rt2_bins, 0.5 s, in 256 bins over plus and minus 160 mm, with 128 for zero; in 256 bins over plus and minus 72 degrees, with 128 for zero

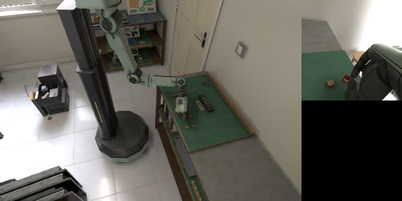R 577 -282 71, 34 -26 -90, -39 -91 12, 0, tips 22 46 128, 24 71 130, 8 53 78, -13 51 69. Camera 334 -1015 1087, -1 66 -75, 100 3 0

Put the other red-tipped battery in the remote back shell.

0 127 150 133 108 141 185 255 128 128 128 128 128 128 128 128 128 128 128 128
